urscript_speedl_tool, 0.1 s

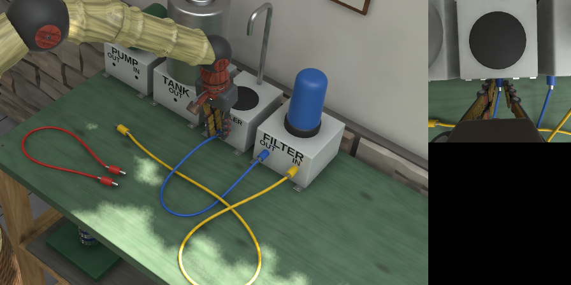R 90 1166 1210, 12 98 16, 80 0 -60, 20. Camera 1229, 5 71 71, 100 -7 0

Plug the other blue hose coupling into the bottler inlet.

speedl(in_tool([-0.004, 0.001, -0.004, 0.00, 0.00, 0.00]), a=5)
rq_move(192)
